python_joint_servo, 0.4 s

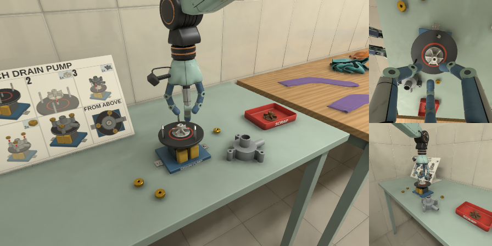R joints -31 23 79 -6 68 33, 463 266 153, 0 0 -100, 100 -2 0, 39, tips 0 -28 146, 25 14 146, -23 13 146. Torso joints 155. Camera -51 311 422, 86 -6 -51, -10 -99 -5
arm.servo_j([-0.533, 0.393, 1.386, -0.108, 1.195, 0.584])
arm.gripper.move(0.039)
arm.move_thumb(0.000, -0.028, 0.146)
arm.move_index(0.025, 0.014, 0.146)
arm.move_middle(-0.023, 0.013, 0.146)
torso.move(0.155)

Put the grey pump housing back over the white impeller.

arm.servo_j([-0.362, 0.236, 1.595, -0.082, 1.130, 0.076])
arm.gripper.move(0.046)
arm.move_thumb(0.000, -0.030, 0.147)
arm.move_index(0.027, 0.016, 0.146)
arm.move_middle(-0.026, 0.015, 0.147)
